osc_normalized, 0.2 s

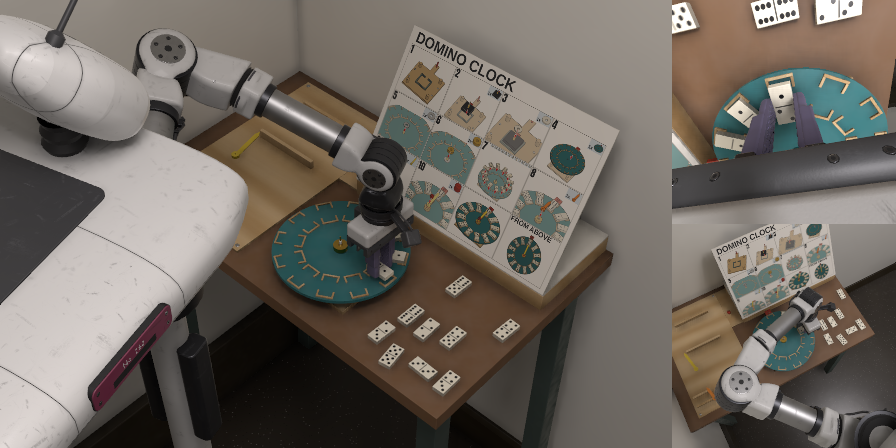R 626 -174 55, 0 0 -100, -96 28 0, 21. Base. Camera -527 -735 1422, 62 35 -70, 47 -88 -2

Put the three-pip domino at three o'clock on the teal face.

[-0.005, -0.004, -0.020, 0.010, -0.009, 0.015, 1.00, 0.000, 0.000, 0.000]
